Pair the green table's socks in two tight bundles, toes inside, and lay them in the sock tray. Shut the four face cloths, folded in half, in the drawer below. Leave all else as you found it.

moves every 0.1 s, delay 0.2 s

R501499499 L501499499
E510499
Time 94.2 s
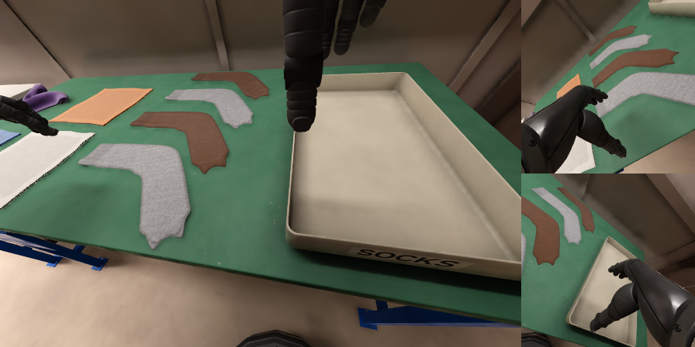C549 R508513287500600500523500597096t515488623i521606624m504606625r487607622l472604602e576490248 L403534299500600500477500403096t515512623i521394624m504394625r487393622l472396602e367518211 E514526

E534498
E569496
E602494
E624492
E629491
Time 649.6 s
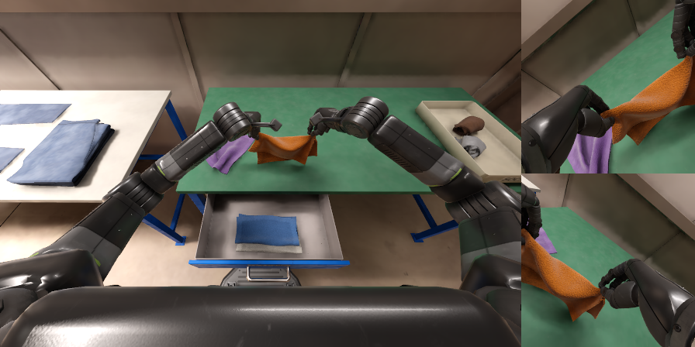C555 R549606368489598519492480598000t521548621i529556626m505550623r488549622l472551610e614582284 L498611370512598518484520403000t515457623i516442625m503445624r488450622l472448610e422597300 E500554

R507500537506501500500i492479491l500499500 L507500539507501499500e515490510
R506500536507501500500 L505500537507500499500e515490509
R505500534507501499500t500521488i497480491 L505501535507501500500
R504500531507501499500i502478490r500499500 L504501533507501500500
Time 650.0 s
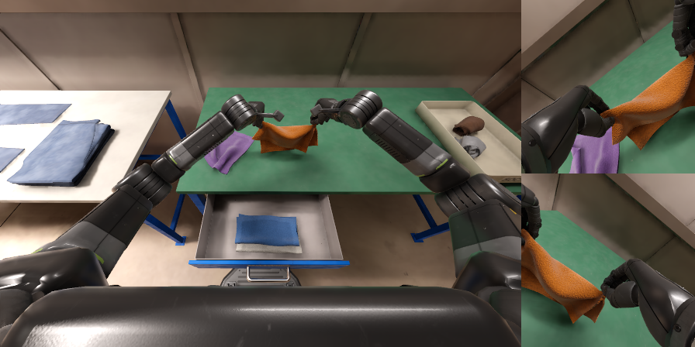C555 R552607383489596526493473596000t519552620i519557626m504550623r488549622l472550610e611582288 L501611386513596525482527405000t515457623i516442625m503445625r488450622l472448610e428593304 E500554

R503502528506501499500 L504502530507501499500
R502506525507501500500 L502507525507500499500
R501511521508501500500 L501512522508500499500
R500521513508500500500 L500521513507500499500
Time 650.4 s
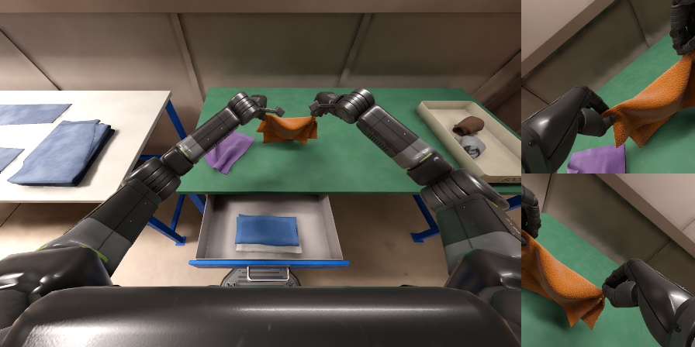C555 R554608396490594534494466594000t519552620i519558627m504550624r488548622l472550610e605583292 L503613399514594533481535408000t518456622i516442626m503446624r488450622l472448610e434591307 E500554

R500529504506500499500 L499529504506500499500
R499530488504500500500 L498530487504500500500
R497525474 L497527474t501473485
R497522467500501500500 L497523467
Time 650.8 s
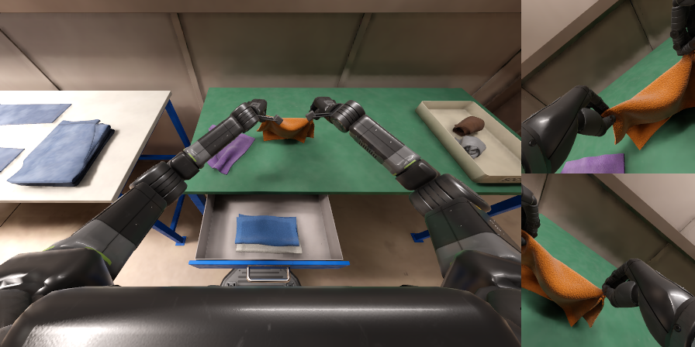C555 R554617401491591541493458590000t519552620i519558627m504550624r488548622l472550610e602588291 L504621404515590540482542411000t519455622i516442626m503447624r488450622l472448610e438593306 E500554

R497522467 L497523467499500500500e486520483
R498523470497500500500e510509482 L498522469497500500500e488516485
R498523471496500500500e510507483 L497522471496500500500e489514486
R498522471495500500500e509505485 L497520471495500500500e490513486
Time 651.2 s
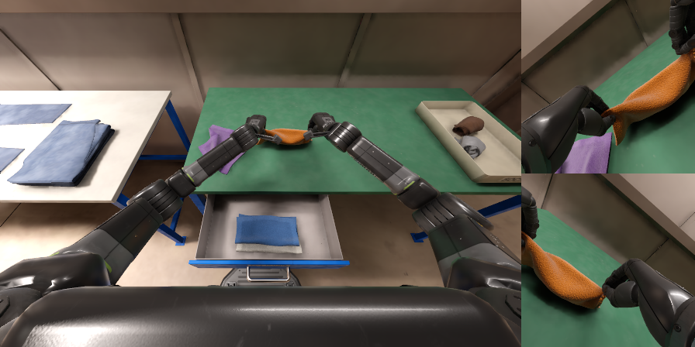C555 R554626389491590542494457590000t519552620i519558627m504550624r488548622l472550610e605595284 L503631393514590541481543411000t519455622i516442626m503447624r488450622l472448610e433602299 E500554

R497522471494500500500 L497518471494500500500e491511487
R497518475495500500500 L498513475495500500500e493507490
R497513481496500500500 L498508482496500500500e495504493
R498507489 L498505490
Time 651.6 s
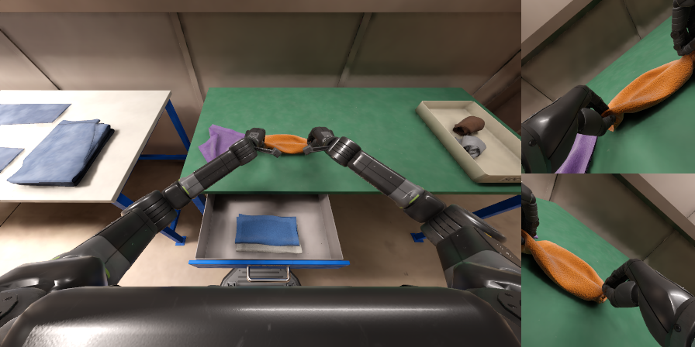C555 R553634379491593536494464593000t519552620i519558627m504550624r488548622l472550610e609597277 L502638382514593534482537409000t519455622i516442626m503447624r488450622l472448610e429608293 E500554

R499502496498500500500 L499501496
R500500499 L499499499499500500500
hold
hold
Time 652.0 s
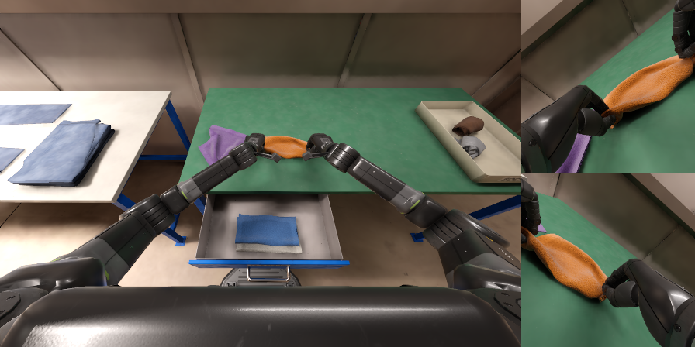C555 R553638375490594533494466594000t519552620i519558627m504550624r488548622l472550610e609598275 L502641378514594532482534408000t519455622i516442626m503447624r488450622l472448610e428609292 E500554

R499498499
hold
hold
L499498498
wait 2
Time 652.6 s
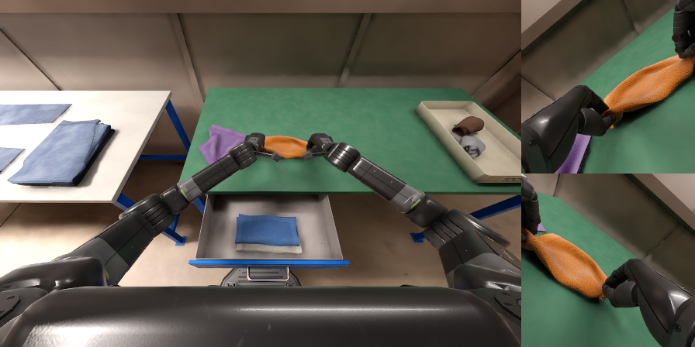C555 R553638375490594533494467594000t519552620i519558627m504550624r488548622l472550610e610598275 L502640378514594531482534408000t519455622i516442626m503447624r488450622l472448610e428609292 E500554

hold
R499498495501500500500 L499498495501500500500
R498497490 L499496491
R498496484502499500500 L498495484502500500500
R497495480503499500500 L497495481502500500500
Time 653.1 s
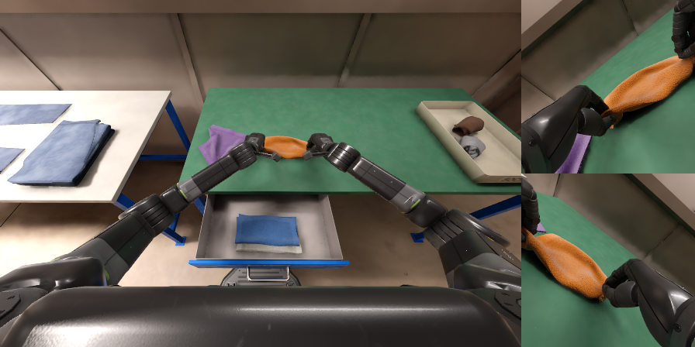C555 R553638375490594533494466594000t519552620i519558627m504550624r488548622l472550610e610598275 L502640378514594532482534408000t519455622i516442626m503447624r488450622l472448610e427609291 E500554

R497497478503500500500 L497497478502500499500
R498498478503500500500 L498498478502500499500
R498499478 L498499478
R498501477 L498500479
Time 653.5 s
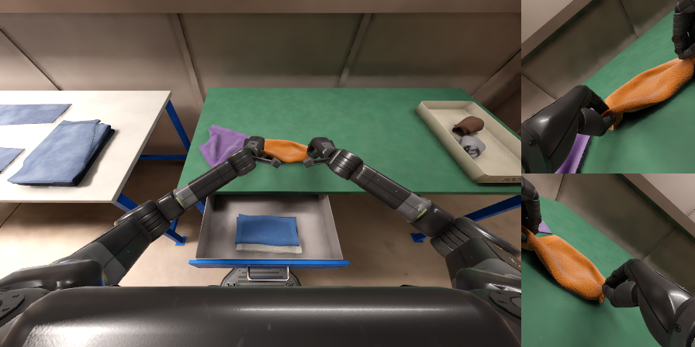C555 R552637368490593536494464593000t519552620i519558627m504550624r488548622l472550610e612599270 L501639371514593534482536409000t519455622i516442626m503447624r488450622l472448610e424612288 E500554

R498501478 L498502478e492505491
R498502479 L498503479
R498502482 L498504482
R498502486 L498503487
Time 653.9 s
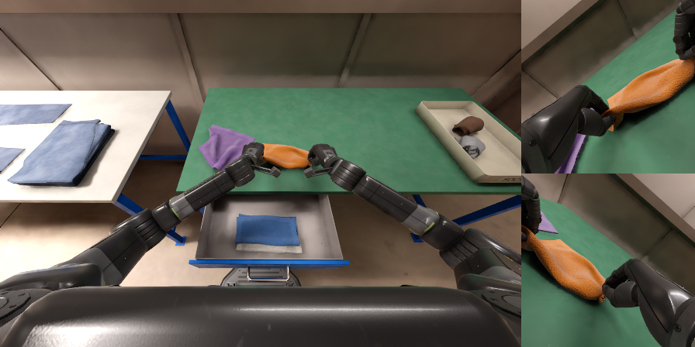C555 R552637360490592537494462592000t519552620i519558627m504550624r488548622l472550610e615600264 L501639364515592535482538409000t519455622i516442626m503447624r488450622l472448610e422614283 E500554

R499501492 L499501492
hold
hold
hold
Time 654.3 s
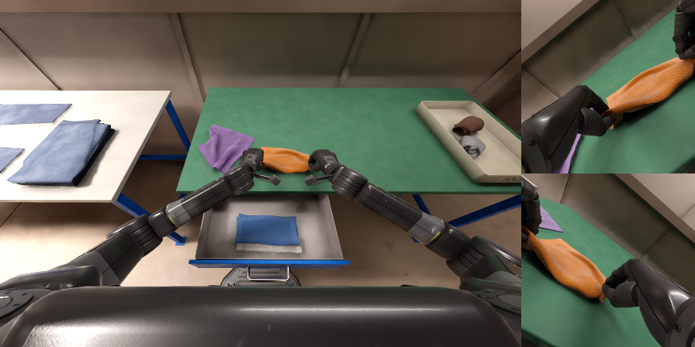C555 R551638355490592537494462592000t519552620i519558627m504550624r488548622l472550610e616600261 L500640358515592535482537409000t519455622i516442626m503447624r488450622l472448610e420616280 E500554

hold
Rt500519488i500477490
Rt499509495i501485494m500501499r499506501l499506500 Lt499484492i504515494m501501499r500495500l499495500
Rt497487502i500503499m500513501r499514501l498516501 Lt497505500i505498499m500492501r500489500l499488500
Rt496475505i499512500m500515501r499524502l500522500 Lt495521502i503488500m500486501r500478501l501484500
